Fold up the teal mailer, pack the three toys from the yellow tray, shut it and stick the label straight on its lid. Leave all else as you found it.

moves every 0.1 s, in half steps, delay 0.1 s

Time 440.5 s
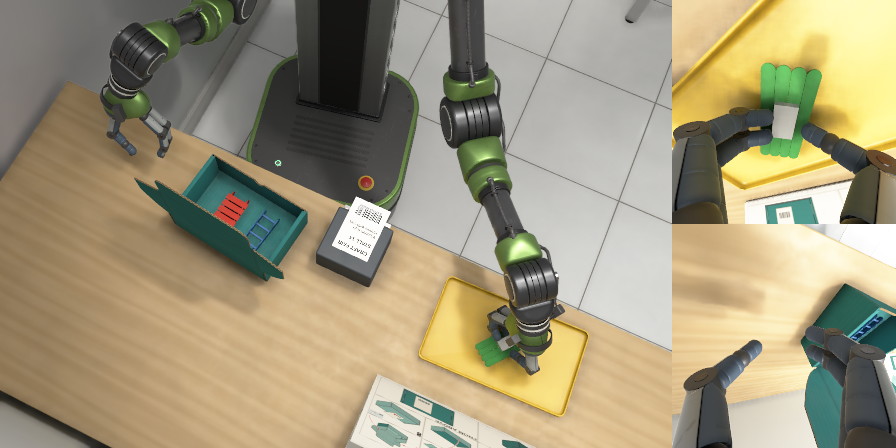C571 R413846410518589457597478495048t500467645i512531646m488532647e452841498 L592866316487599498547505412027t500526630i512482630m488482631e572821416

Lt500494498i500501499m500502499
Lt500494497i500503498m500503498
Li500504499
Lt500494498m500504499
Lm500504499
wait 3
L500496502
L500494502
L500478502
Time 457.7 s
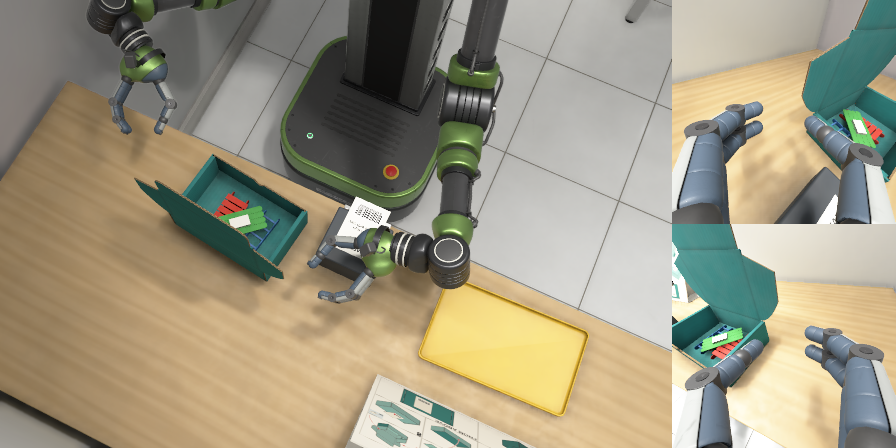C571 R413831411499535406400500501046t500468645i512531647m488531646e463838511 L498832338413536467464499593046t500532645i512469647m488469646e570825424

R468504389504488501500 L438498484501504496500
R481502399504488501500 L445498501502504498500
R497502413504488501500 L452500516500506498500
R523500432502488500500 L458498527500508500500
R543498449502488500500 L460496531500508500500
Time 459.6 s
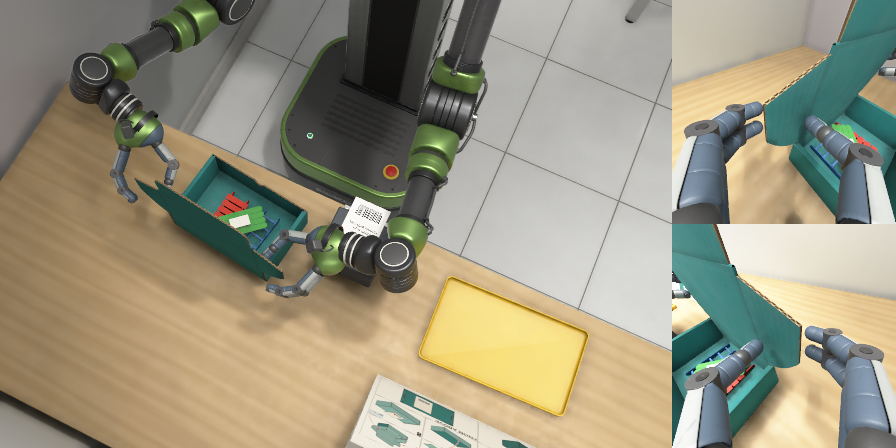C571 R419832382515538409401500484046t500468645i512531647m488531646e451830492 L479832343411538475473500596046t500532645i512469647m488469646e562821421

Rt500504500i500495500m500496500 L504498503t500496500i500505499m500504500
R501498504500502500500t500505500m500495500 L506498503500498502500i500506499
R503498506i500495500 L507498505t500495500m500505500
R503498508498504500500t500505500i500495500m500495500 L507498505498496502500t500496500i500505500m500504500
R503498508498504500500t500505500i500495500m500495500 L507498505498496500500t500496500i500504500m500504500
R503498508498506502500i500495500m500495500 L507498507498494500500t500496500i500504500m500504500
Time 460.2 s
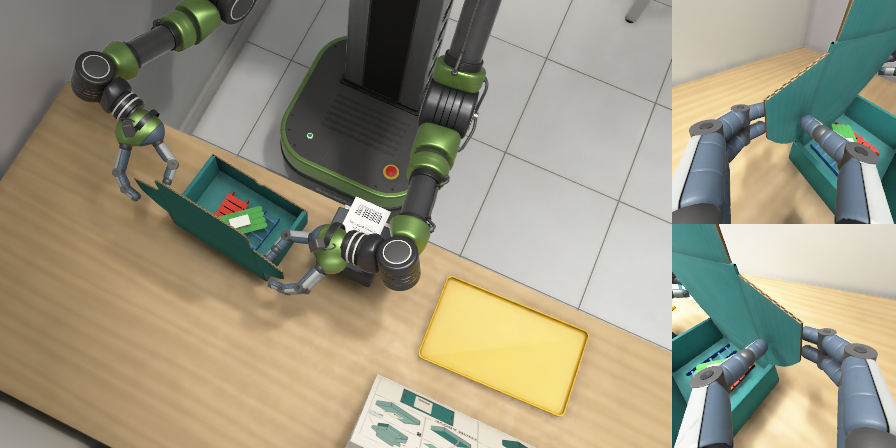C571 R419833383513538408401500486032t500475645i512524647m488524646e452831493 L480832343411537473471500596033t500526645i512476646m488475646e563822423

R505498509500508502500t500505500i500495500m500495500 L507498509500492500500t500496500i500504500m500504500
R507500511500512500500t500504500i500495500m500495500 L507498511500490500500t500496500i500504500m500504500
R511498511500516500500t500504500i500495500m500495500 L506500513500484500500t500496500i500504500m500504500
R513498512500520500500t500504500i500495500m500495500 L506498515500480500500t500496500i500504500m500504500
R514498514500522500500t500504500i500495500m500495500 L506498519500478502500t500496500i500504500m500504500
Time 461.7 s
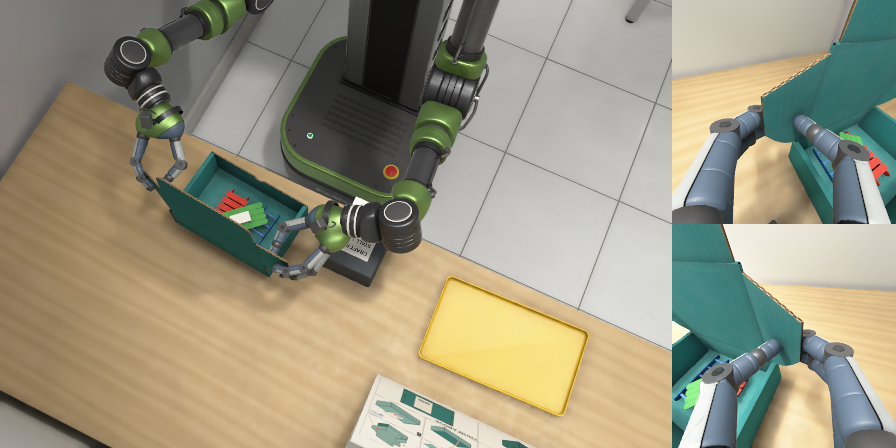C571 R424833386486537408401500515000t500491641i512505645m488511644e466837505 L482833349423538449445500583013t500517644i512491646m488482646e566833441

R539502513498558502500i500481490 L496500544497444504500t500477488i500518490m500519491
R541502511496558501500t500515493m500486494 L492500543497444504500t500481491i500517492m500517493
R543504508496554501500i500481490 L489502541496446503500t500485493i500517492
R550508505492546503500 L484506544493454505500t500486494m500513495
R554512501489536505500 L480510548491464507500t500486494i500518491m500514495
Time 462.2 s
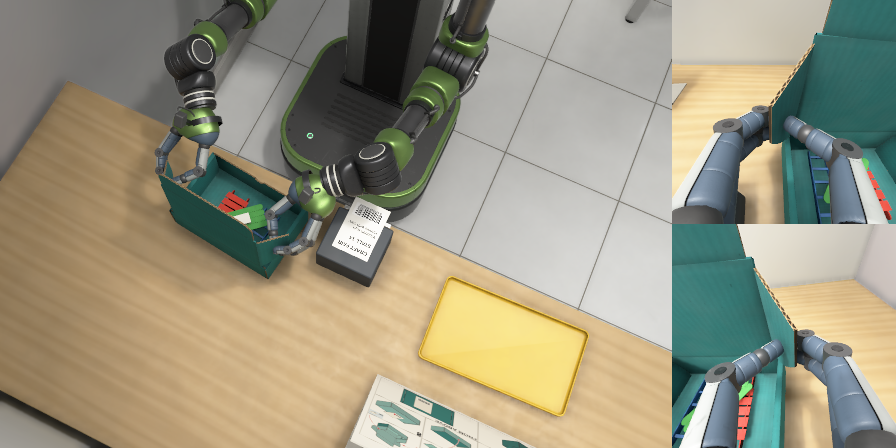C571 R431833388450535421415500553000t500492641i512504645m488509644e478840517 L481833357449535422416500555000t500508641i512495644m488491644e570839460

R552520507485516508500 L486518549487484510500m500513495
R543530514482498512500t500516492i500480489m500489495 L494528544482502512500t500485492i500519490
R531542522480486515500i500479489m500491496 L507540535478514513500t500484491i500520489m500509496
R521548525480482517500 L514546528476518513500
R513550524482484516500t500518491i500478488m500494497 L515548520478516511500
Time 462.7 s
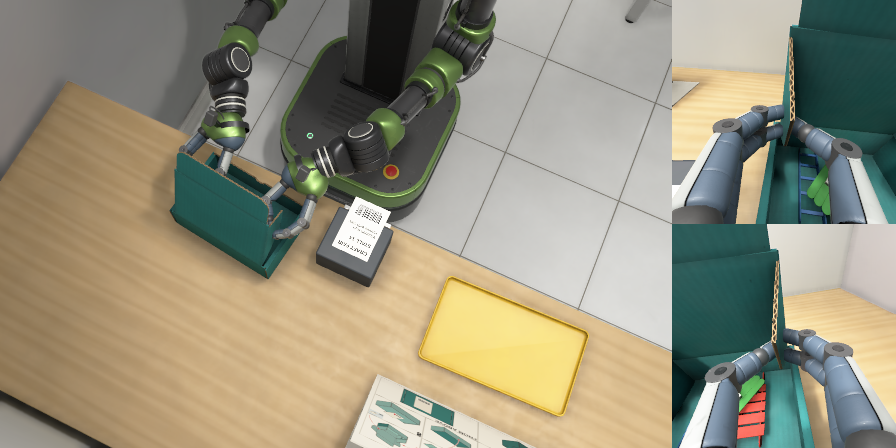C571 R439838392446518418417501556000t500490643i512505645m488505643e482840528 L480838365448519417415499553000t500509642i512494644m488494643e576840470

R508546517486488512500 L512544514481512508500
R505540511489492511500 L507538509485508506500
R503534506491496509500 L503534506487504504500
R504526503 L501526504494502503500
hold
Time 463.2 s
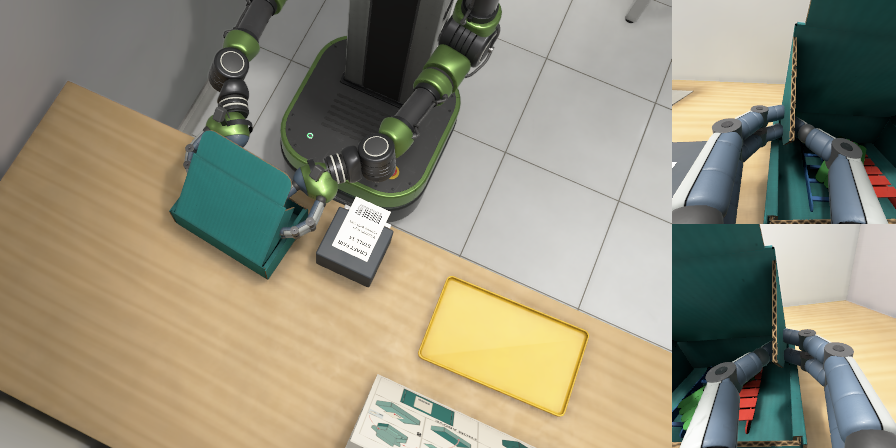C571 R440845395448506415414499552000t500491643i512505645m488505643e484840532 L483845367444506417417501556000t500509642i512494644m488494643e579841473

R502508498 Lt500483491i500521490m500507497
hold
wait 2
Rt500514493i500483491m500496498
Rt500505498i500494498m500498500
Rt500499500i500501500m500501500
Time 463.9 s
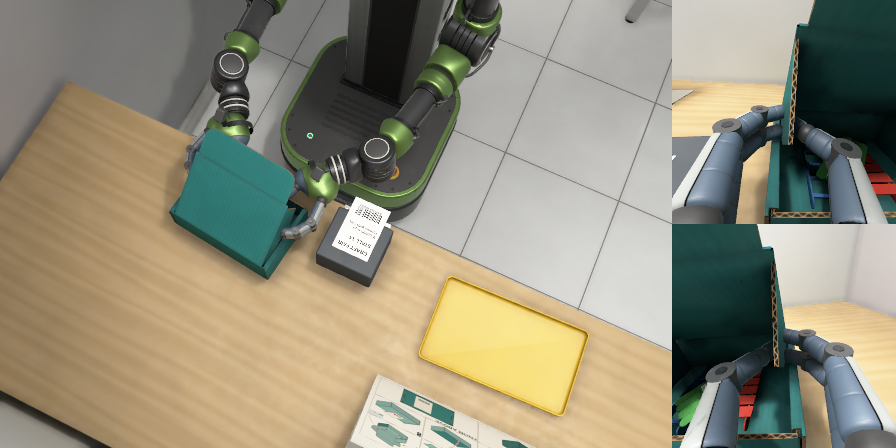C571 R440845395448505415414499552000t500491643i512505645m488506643e484840532 L483845367444505417417501556000t500508642i512494644m488494644e579841474

Rt500498500i500502500m500502500
Rt500496500i500502500m500503500
Rt500496500i500502500m500504500
Rt500486502i500517500m500516502
Rt500477502i500526500m500528502
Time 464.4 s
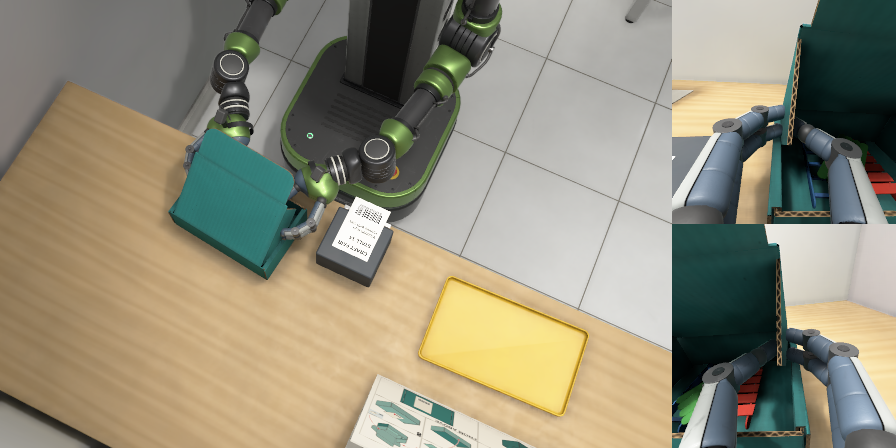C571 R440846394449506414414499551007t500486643i512511646m488510644e484840532 L483845367444505417417501556000t500509642i512495644m488493644e579841473

Rt500471502i500537498m500540500
Rt500480501i500524500m500534499
Rt500489500i500511500m500514500
Rt500496500i500501501m500499501
hold
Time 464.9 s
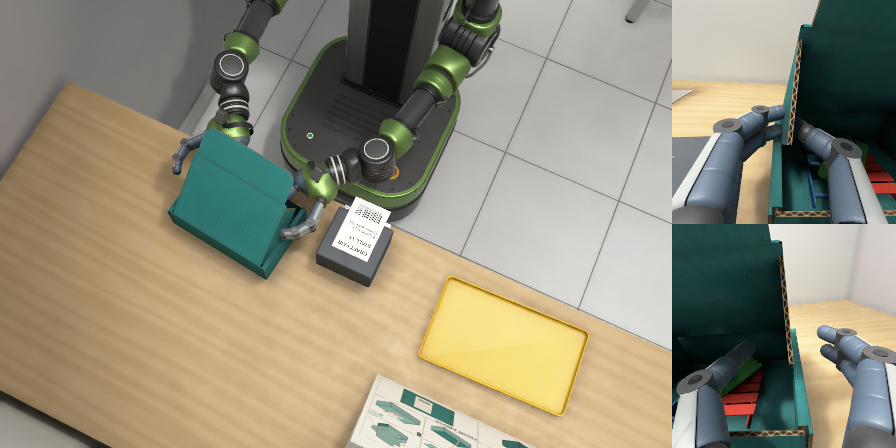C571 R440846394449506414414499551072t500457645i512544646m488549645e484840532 L483845367444505418417501556000t500509642i512495644m488493644e579841473

hold
R502498502
R503496506
R510492515
R525482540
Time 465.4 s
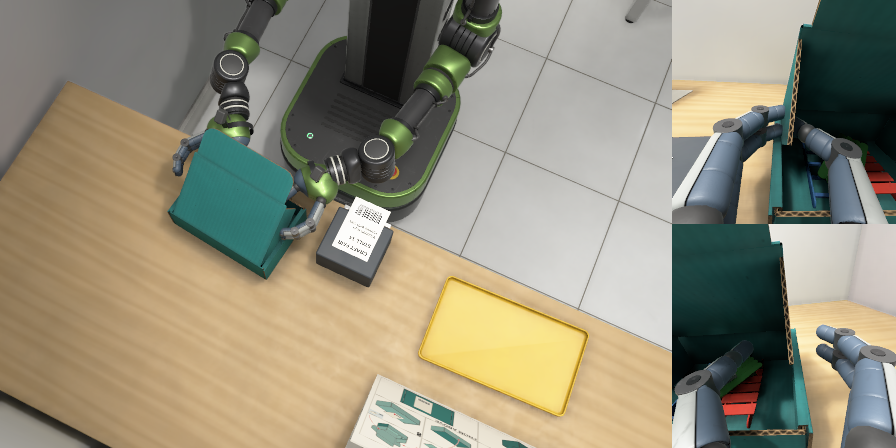C571 R440846395449506414414499551070t500456645i512543647m488543646e484840533 L483845367444505418417501556000t500509642i512495644m488493644e579841474

R540470564500498500500
R543454574504488501500
R539436570508476499500
R527414554516458498500 L498504500
R519398539525444497500
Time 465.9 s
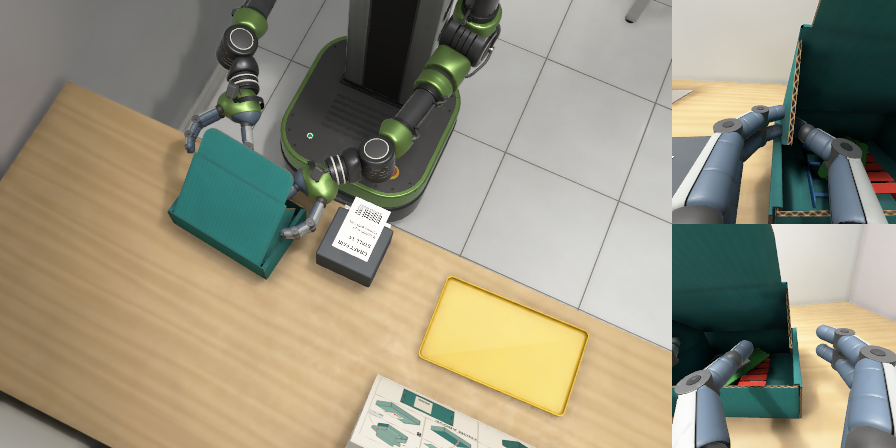C571 R448837407457509410410498543070t500456645i512543647m488543646e490838544 L483845367444505418417501556000t500509642i512495644m488493644e579841473

R513388522531440498500
R511384506534444500500
R512384485534454504500
R513388463533462506500 Li500521489m500507497
R510410441529472508500
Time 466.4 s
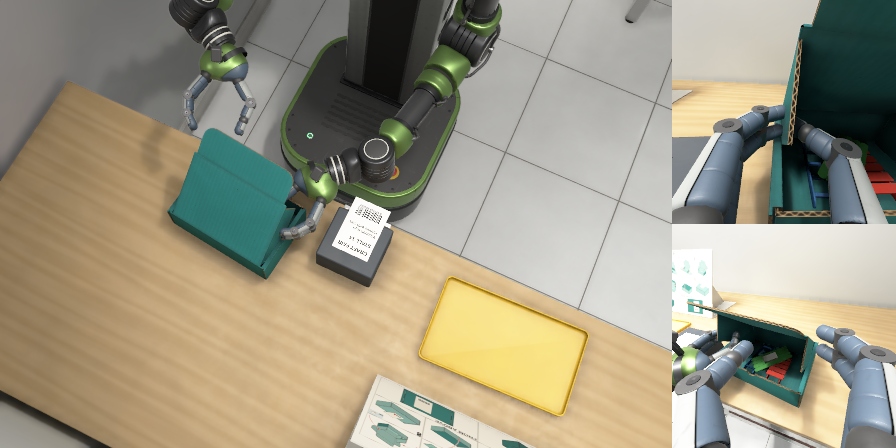C571 R452814409494530405400493504070t500456645i512543647m488543646e478840519 L483845367444505418417501556000t500509642i512495644m488493644e579841473

R508438424525480507500
R503476418519490507500
R502506422515496506500
R506534454509502505500
R511552491507504505500
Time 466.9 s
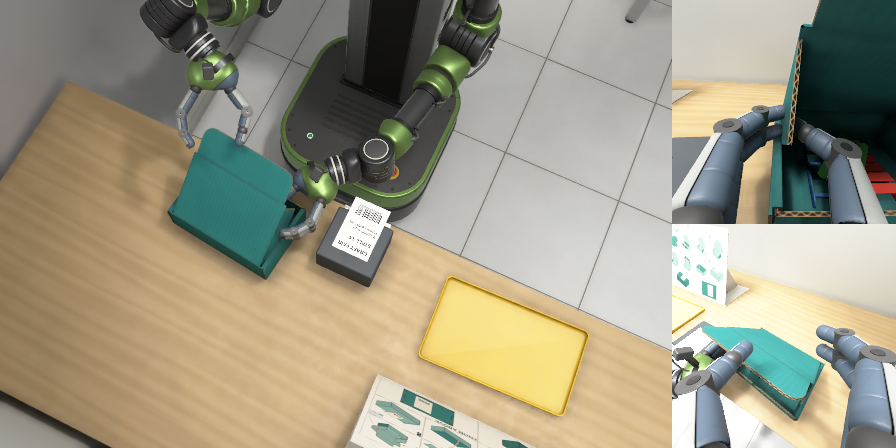C571 R454806393502546411401488491070t500456645i512543647m488543646e466836497 L483845367444505418417501556000t500509642i512495644m488493644e579841474

R516558518507500507500
R517554522508496513500
R516548514509488521500
R512542504512484528500
R505542495514480532500t500499500
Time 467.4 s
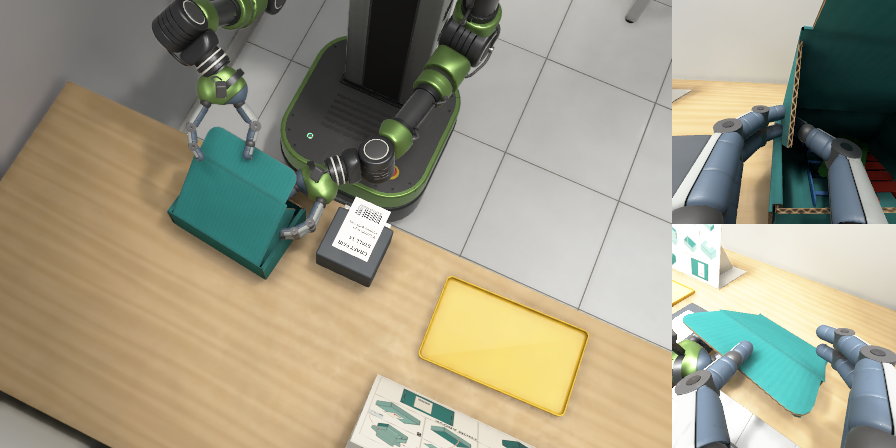C571 R457817395500551414403480488069t500457645i512543647m488543646e470837502 L483846367443506418418501557000t500509642i512495644m488494644e579841473

R500542488514480530500 L500498500
R493546479515486524500
R488548472516492514500
R480546467518502502500
R474542464517510490500
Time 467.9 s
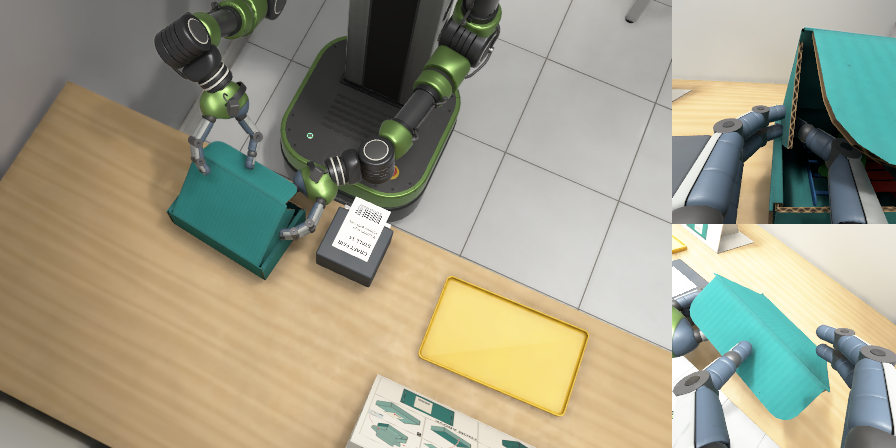C571 R456826391501560420409467474071t500455645i512543647m488543646e468835496 L482846367443506418418501557000t500509642i512495644m488494644e579841473

R470534466515518480500
R470526468509524475500t500501501 Lt500482490i500522488m500507497
R471520472506528471500
R475516477502530472500t500502501m500499500
R482510485501520480500i500499500
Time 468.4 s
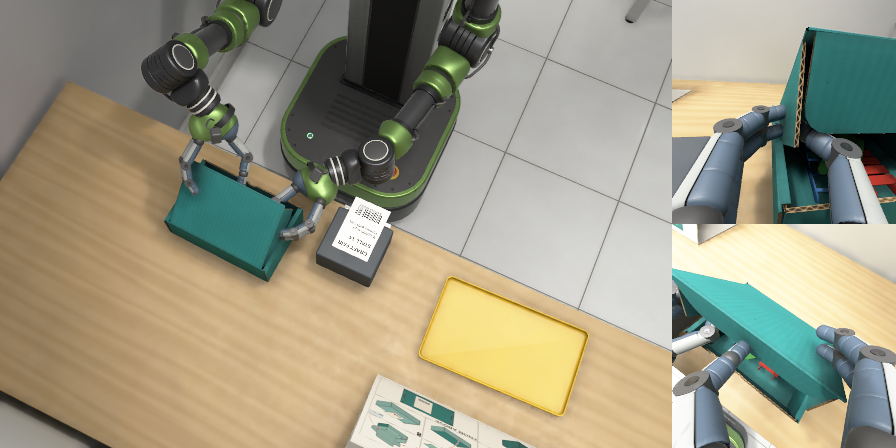C571 R451832385501567426402484485073t500453646i512543647m488544646e465834492 L482846367443506418418501557000t500509643i512495644m488494644e578841473

R493506495499510494500t500507500i500495500m500495500
R505500507499494510500
R516494516499482522500
R527486528492476527500t500507500m500494501
R530478534486478526500t500507500i500498500m500493500
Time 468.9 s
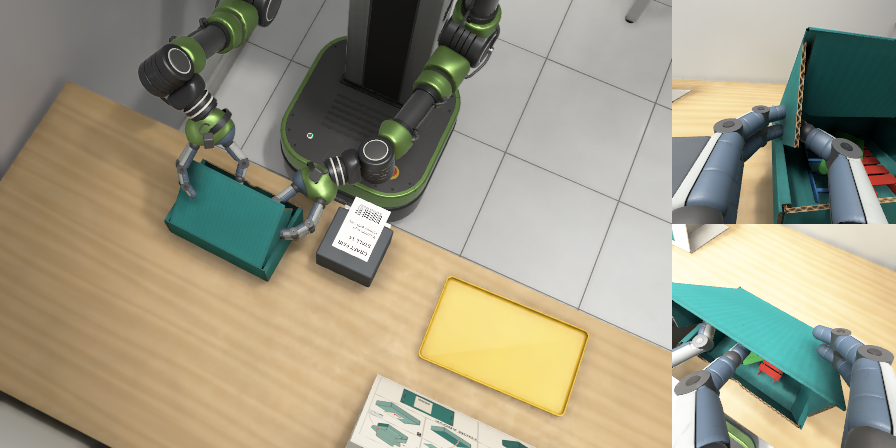C571 R451832385500566425403482483069t500456646i512539647m488544646e466834493 L482846367443506418418501557000t500509643i512495644m488494644e579841473

R523482527487486519500t500507500i500496500m500492500
R512488516t500508499i500495499m500491499
Rt500505499m500493499
hold
Rt500502500
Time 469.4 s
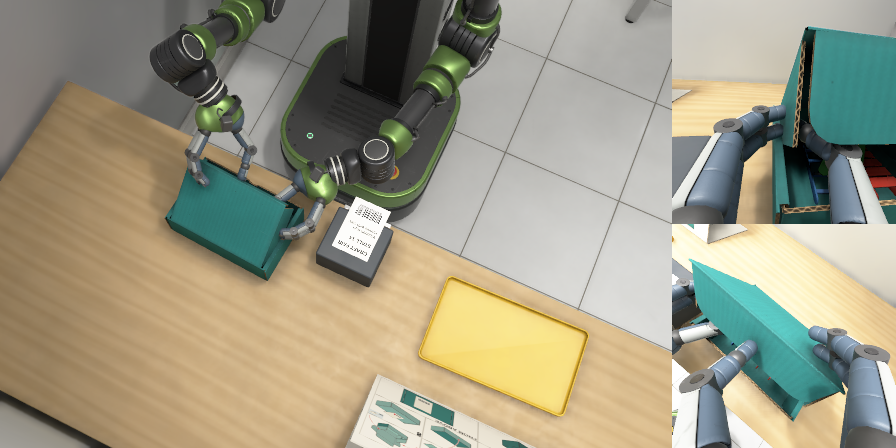C571 R454830389500562421407470477057t500462645i512534646m488540646e468835496 L482846367443506418418501557000t500509643i512495644m488494644e579841473

Rt500501500i500500501 Lt500485493i500517492m500505498
Ri500501501m500496500 Lt500495498i500506498m500502500
Rt500501500 Lt500501500i500499500m500499500
Lt500502500i500498500m500498500
Rt500500501 Lt500503500i500497500m500496500
Ri500501500m500497500 Lt500504500i500496500m500495500
Lt500511501i500485501m500486501
Rt500501500 Lt500509502m500482503
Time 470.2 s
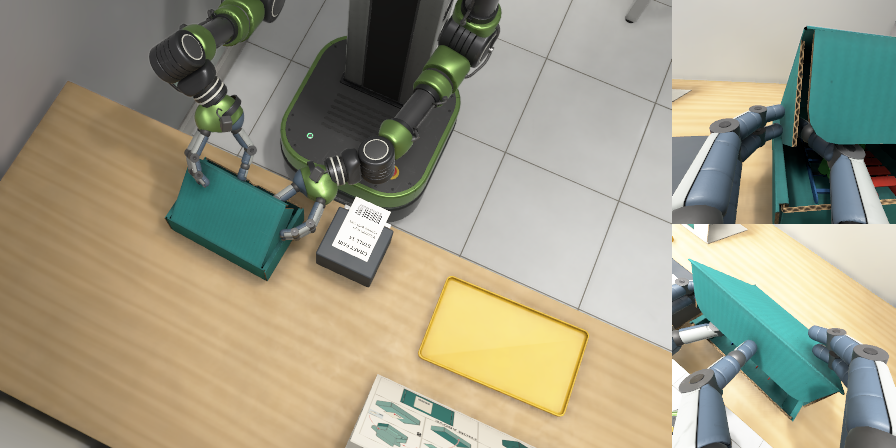C571 R454829389500562421407471477059t500461646i512535647m488539647e468835496 L482846367443506418418501557006t500514643i512491645m488491644e579841473

Lt500508502i500489502m500482503
Li500495501m500492501
Lm500500501
Li500499500m500503500
L502498502t500501500i500499500
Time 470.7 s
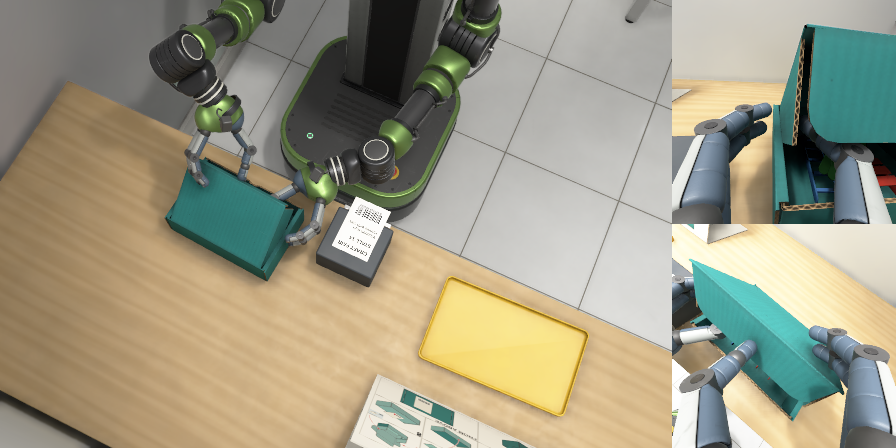C571 R454829389500562421407471477059t500461646i512535647m488539647e468835496 L482846367443506418418501557030t500523645i512478646m488475647e579841473

L505498511
L513500522
L528500550
L542500576
R502502502498498502500 L552496592
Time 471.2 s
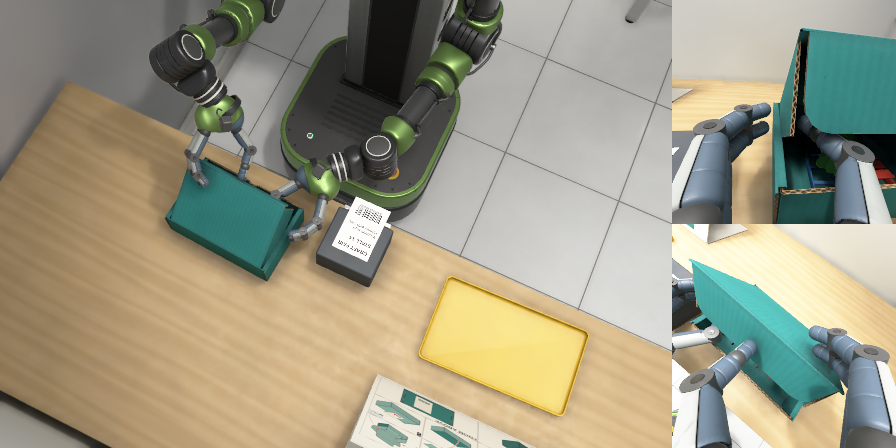C571 R454830389500562421407471477059t500461646i512535647m488539647e468835496 L485846372443506418418501557030t500524645i512477646m488476647e583840480

R502508502499496504500 L555486590502500498500
R502526502499488508500 L557464570509502495500
R501544504500482512500 L562444549513506492500
R503552506500482514500 L577438524515510490500
R505548509500484514500 L594444508515514490500
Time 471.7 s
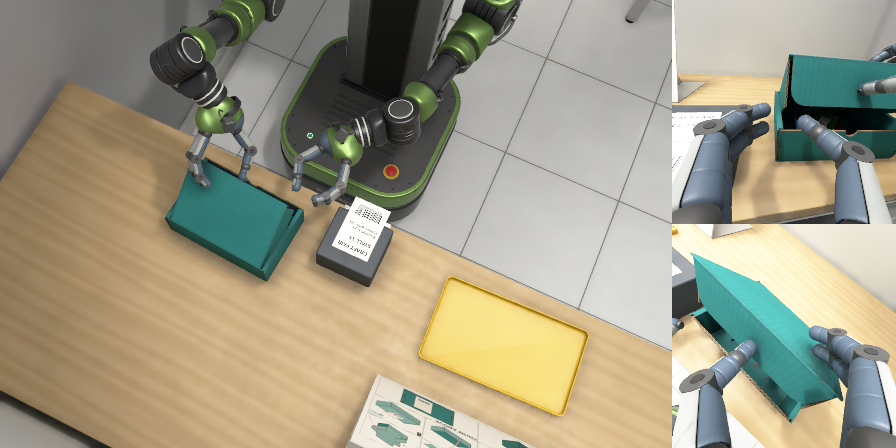C571 R454834390503561421411466470059t500461646i512535647m488539647e469836497 L498840388442512420419501559030t500524645i512477646m488476647e592838495

R508540513 L605452498513518490500
R510530517 L605458496511520489500
R508520513 L577472498509514493500
hold
hold
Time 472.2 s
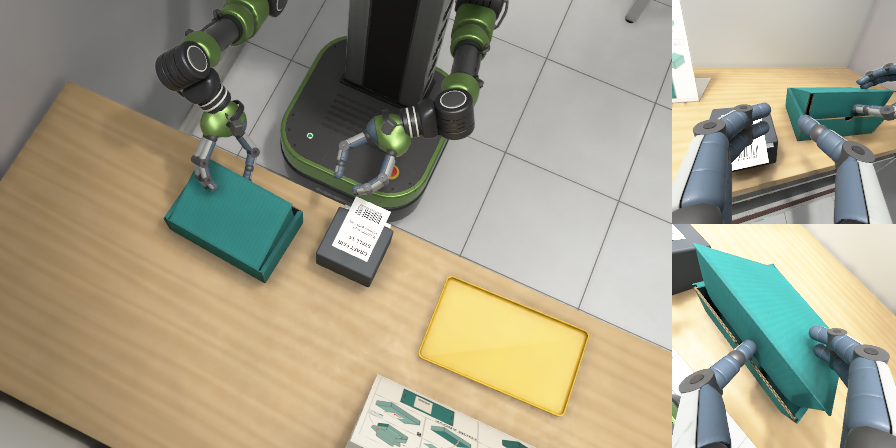C571 R456841392504561421415461465061t500460646i512535647m488541647e470837501 L517831388434524429427500568030t500524645i512477646m488476647e585838498

L502498500
hold
R501500504501500496500t500501500m500496500 L502498500495500495500
R499498506505494480500m500499500 L509500505478504471500t500494498i500504499m500505499
R497496510507488463500t500499500i500501500m500501500 L519500511459506442500t500498500i500502500m500503500
R497498510509492451500t500498500i500503500m500502500 L526500514446508418500t500493498i500505499m500506499
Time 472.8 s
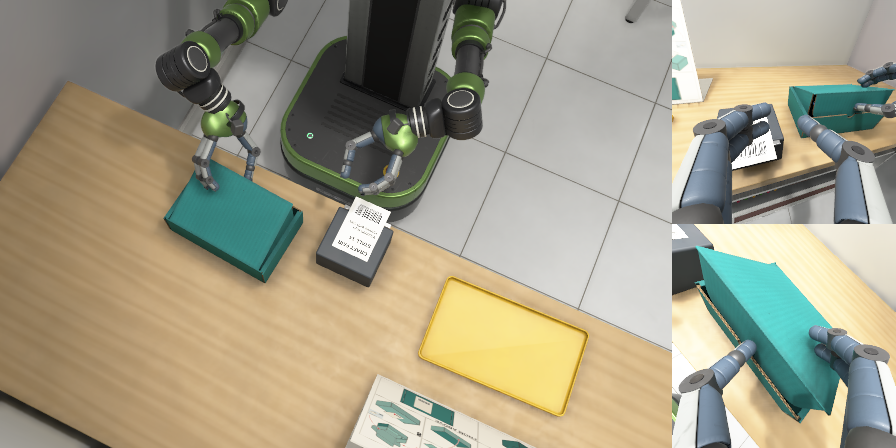C571 R456841392509562422414466463062t500460646i512535647m488543647e469837499 L519831388435525428428511568026t500522645i512479646m488478646e585838498

R499508508511504447500t500496500i500504500m500502500 L530502514443510410500t500502501i500499501m500499500
R501518506512514455500t500495500i500505500m500504500 L532502514444512406500t500502501i500499501m500499501
R503526504511518465500 L534502515446514406500m500498501
R505530505507514477500m500504500 L536502515443508410500
R504530503504510486500 L534502515443504414500
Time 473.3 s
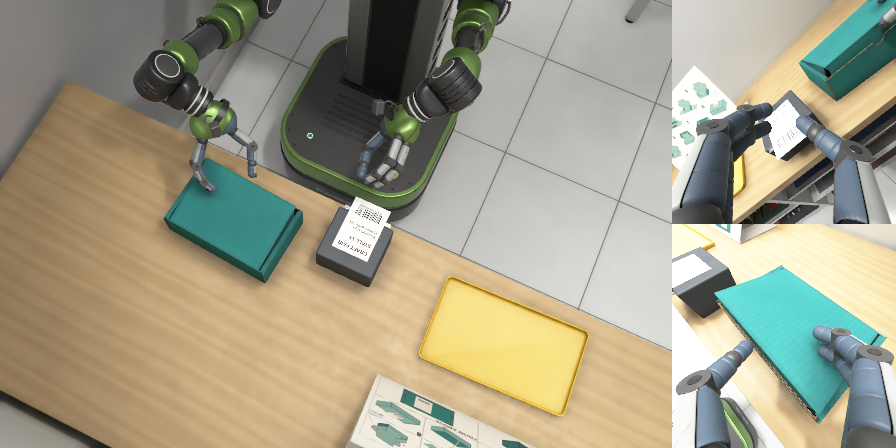C571 R457843393525561425406497466071t500455646i512540647m488546647e467837500 L525832391448532421465577554026t500522645i512479647m488479647e590837499

R502524502503506492500m500502500 L530502516455498411500
L524500513469490411500
R500494502502504498500 L515498506484486435500
R498474500502504500500 L508498501
R488454500500508502500
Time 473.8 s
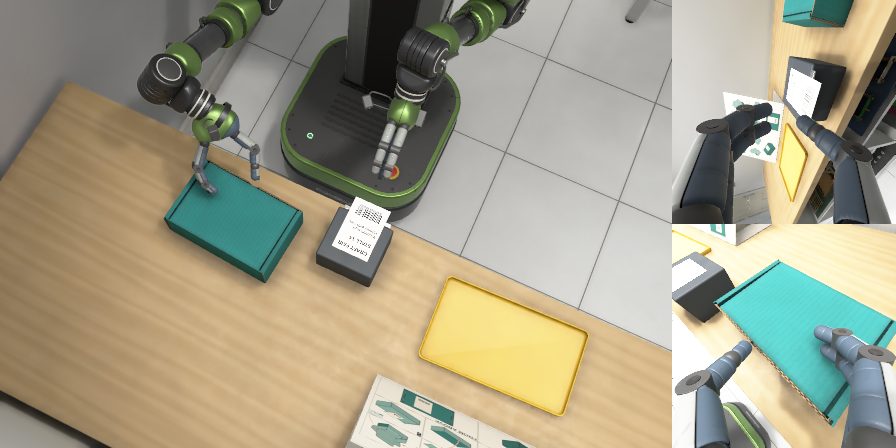C571 R457845393525561425405501470072t500455646i512541647m488548647e468837501 L531833393470535411516594531026t500522646i512479647m488479647e596838492

R476442501495510505500i500504500m500497500
R449446503489512507500m500496500
R425454502485514510500 L502498502
R403462499483518510500
R391466498482520512500
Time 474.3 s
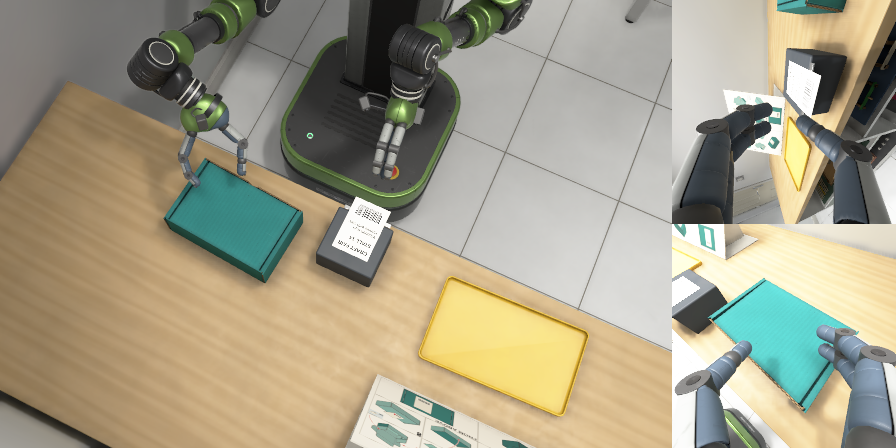C571 R447835393515557420403495478073t500455646i512544647m488545647e464836500 L531833393472535411518593531026t500522646i512479647m488479647e596838492

R387468499482520512500
R389468501480518514500
R389468501480518514500
R395470502480518512500
R427478501487514508500
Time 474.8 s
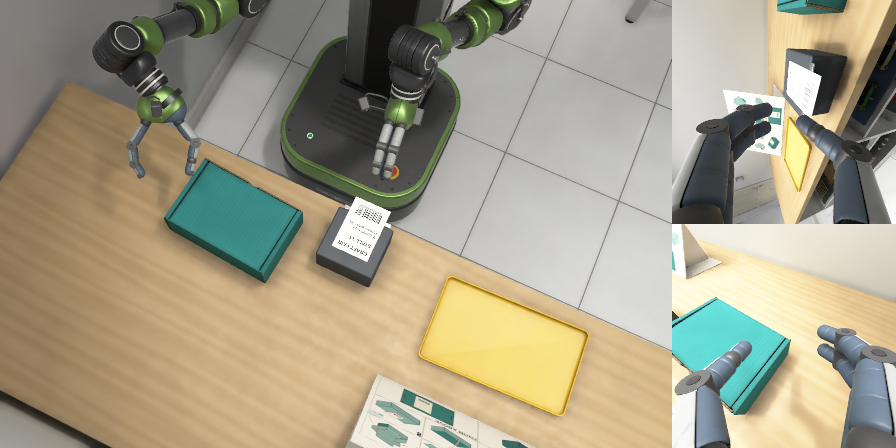C571 R422828392499546411402484493073t500455646i512544647m488545647e458834499 L531833393472535411518593531026t500522646i512479647m488479647e596838492

R464488501
hold
hold
hold
hold
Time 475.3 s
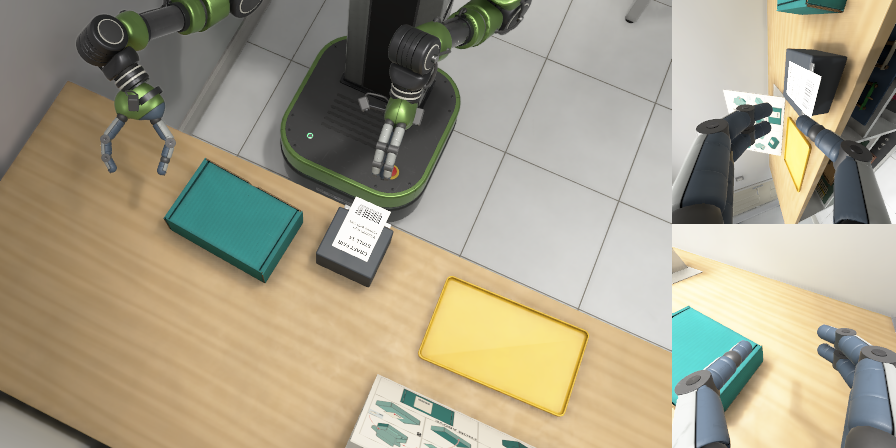C571 R415826392494542410402481498073t500455646i512544647m488545647e456834499 L531833393473535411518593531026t500522646i512479647m488479647e596838492

L501530492493508507500
L498560484488516515500
L499580478484518518500
L497578475483518520500
L494562471484512516500
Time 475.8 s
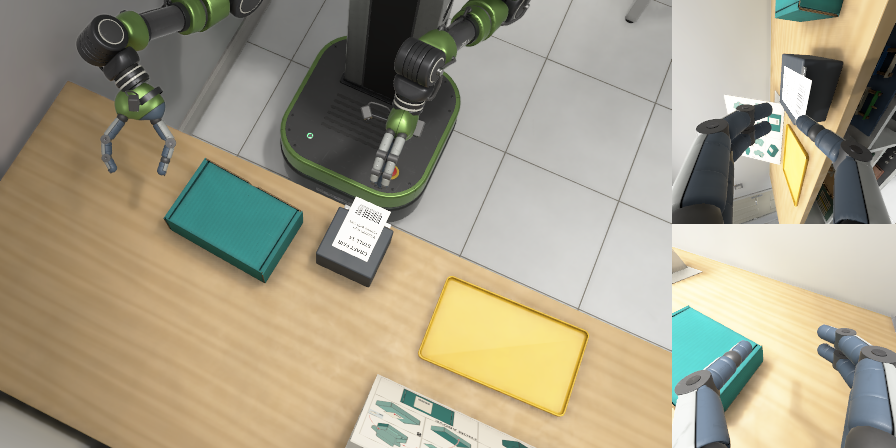C571 R415826392494542410402481498073t500455646i512544647m488545647e456834499 L530842390463527411513596524026t500522646i512479647m488479647e600835502

L488546468486506512500
L484526466489502507500
L486512468
L491502479
hold
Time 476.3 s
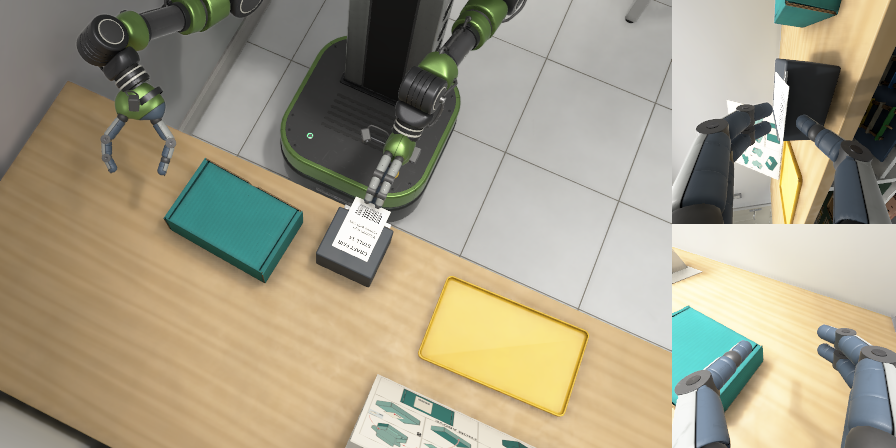C571 R415826392494542410402481498073t500455646i512544647m488545647e456834499 L527850383458517411507599515026t500522646i512479647m488479647e597836501

hold
hold
Lt500496500i500505500m500505500
Lt500495500m500506500
Lt500495500i500506500m500506500
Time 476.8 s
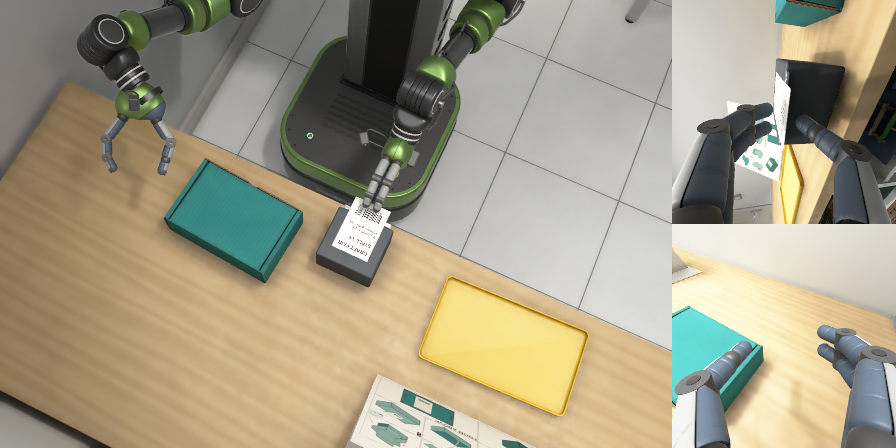C571 R415826392494542410402481498073t500455646i512544647m488545647e456834499 L527850382458517411507599515021t500520646i512482647m488482647e597836500

Lt500495500i500506500m500506500
Lt500495500i500506500m500506500
Lt500495500i500506500m500506500
Lt500495500i500506500m500506500
Lt500495500i500506500m500506500
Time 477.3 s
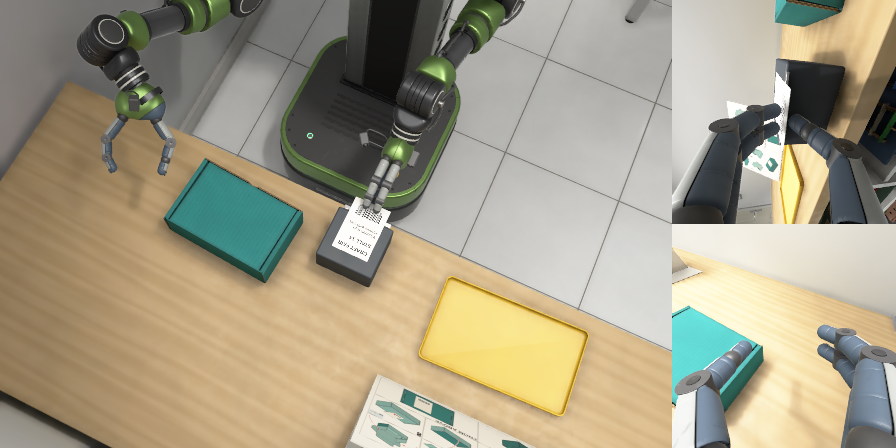C571 R415826392494542410402481498073t500455646i512544647m488545647e456834499 L527850382458517411507599515005t500513646i512490647m488490647e597836500

Lt500495500i500506500m500506500
Lt500495500
Lt500498499i500502499m500503499
Lt500495497i500504497m500505497
Lt500492496i500507496m500507496
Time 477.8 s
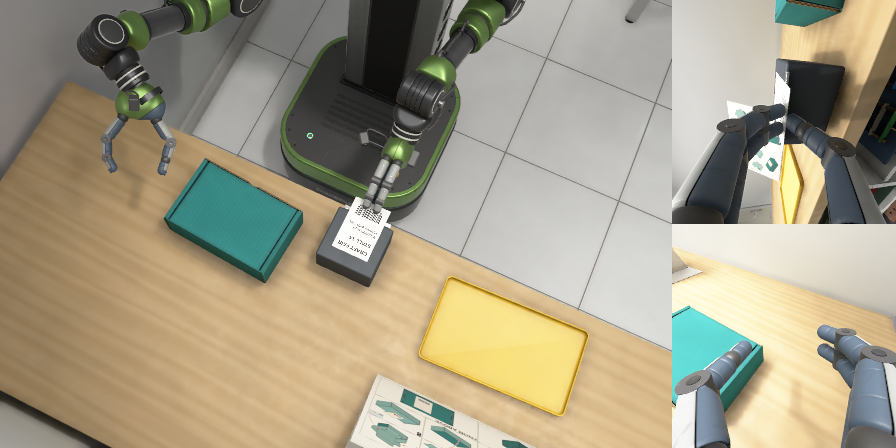C571 R415826392494542410402481498073t500455646i512544647m488545647e456834499 L527850382458517411507599515000t500510646i512494647m488494647e597836500

Lt500492496
Lt500492496m500507496
Lm500507497
hold
Lt500493497i500507497
hold
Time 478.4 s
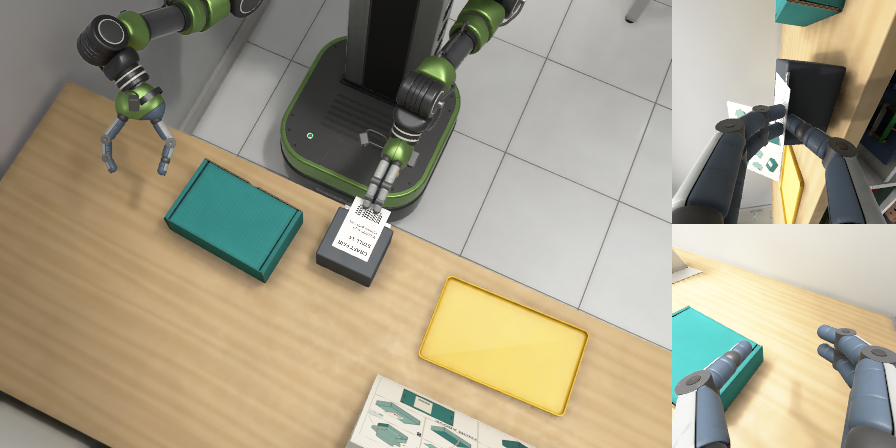C571 R415826392494542410402481498073t500455646i512544647m488545647e456834499 L527850382458517411507599515000t500508645i512494646m488494647e597836500

hold
hold
L505498509
L510496517
L511486522
L515474526
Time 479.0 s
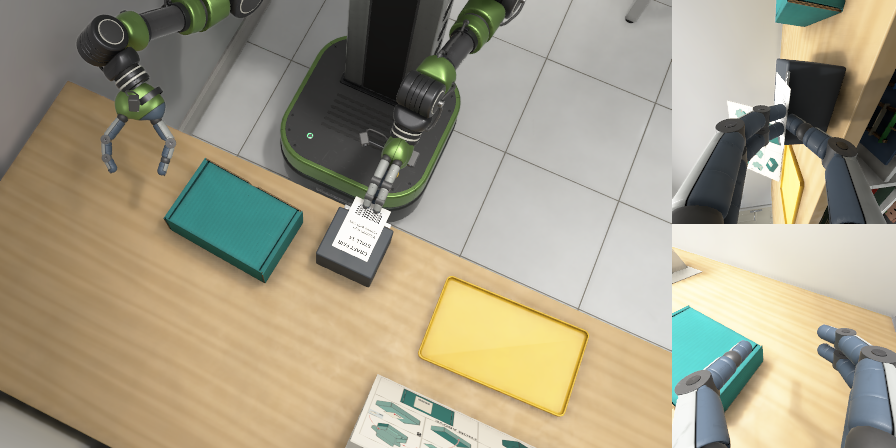C571 R415826392494542410402481498073t500455646i512544647m488545647e456834499 L527849383458517411507599515000t500509645i512495646m488495646e598835501

L513452524
L508438517
L503422510
L495414505
L475418503500502500500
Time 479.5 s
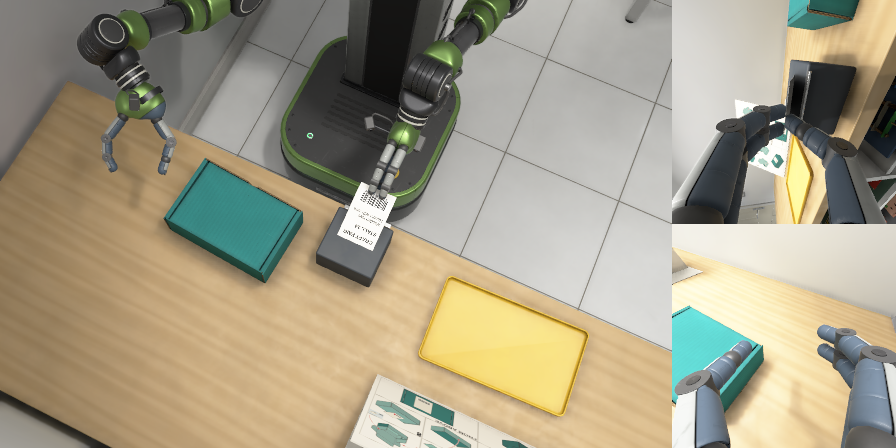C571 R415826392494542410402481498073t500455646i512544647m488545647e456834499 L529838387458517411507599515000t500508645i512495646m488495647e598835501

L449432505
L412456507500504500500
L382478507500504500500
L360492508500504500500
L352496509500506500500
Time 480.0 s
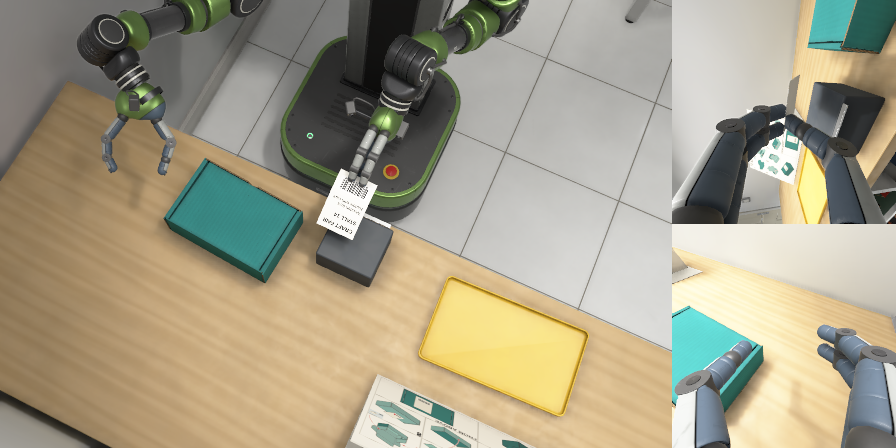C571 R415826392494542410402481498073t500455646i512544647m488545647e456834499 L513827388456517412508598515000t500508645i512495646m488495647e591840485

L349496510
L351496511500506500500
L351496511500506502500
L354498509500506500500
L362502508500506500500
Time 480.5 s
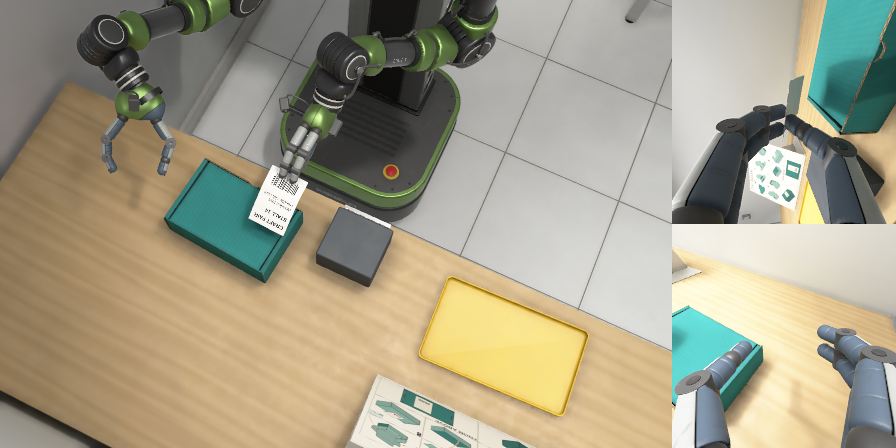C571 R415826392494542410402481498073t500455646i512544647m488545647e456834499 L480826389453517413508599515000t500508645i512495646m488495647e570840470

L376508506502506498500
L413528503504504499500
L450542499506504497500
L480538497
hold
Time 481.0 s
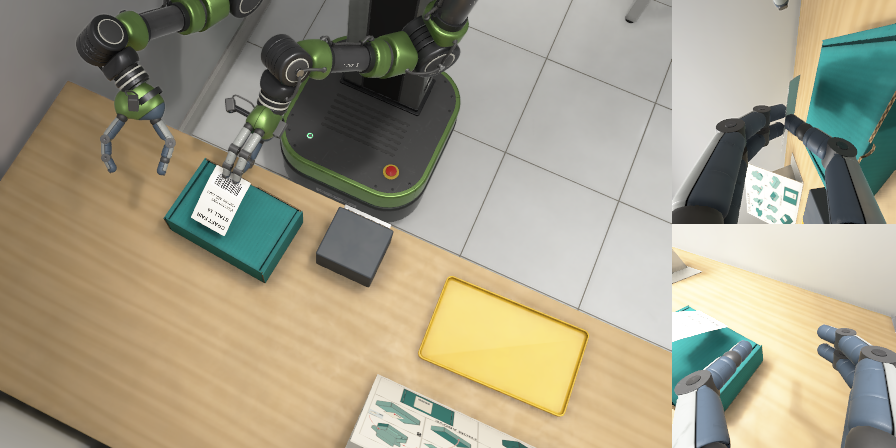C571 R415826392494542410402481498073t500455646i512544647m488545647e457834499 L458832390451520415510598517000t500508645i512495646m488495647e557837466

L502504500
hold
hold
R516506486500494500500 L504512499502500500500
R532514470500490500500 L504524497
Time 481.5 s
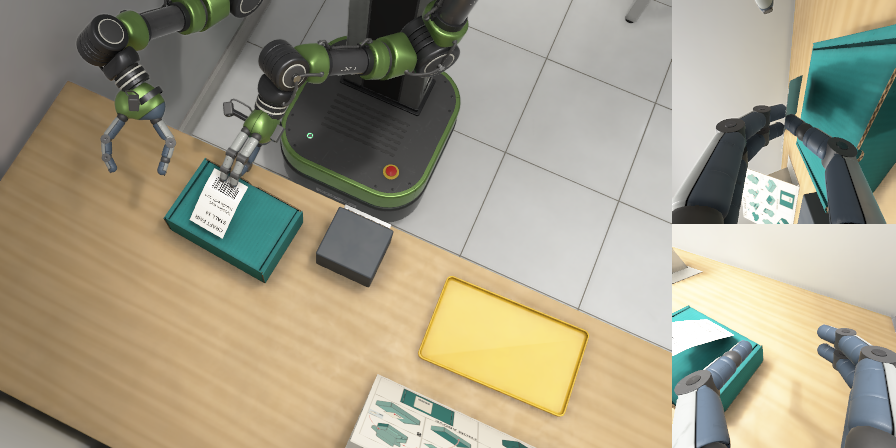C571 R415826392494542410402481498073t500455646i512544647m488545647e456834499 L458833389451520415511598518000t500508645i512495646m488495647e557837466

R544522457500486500500 L506530499509500495500
R546524456500484500500 L506526501515500490500
R546524456500484500500 L506520503524500487500
R546522458500484500500 L504518503528500484500
R548522458500484500500 L503516504530500484500
